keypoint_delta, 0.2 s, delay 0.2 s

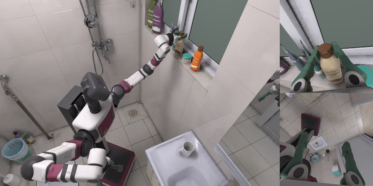R -171 869 242, 0 100 0, -37 0 -93, 100. L 298 594 1074, 81 9 58, 59 0 -81, 30. Camera 2016, 0 75 66, 100 0 0

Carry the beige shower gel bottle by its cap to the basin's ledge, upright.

R500500500 L500500500482500523517500476
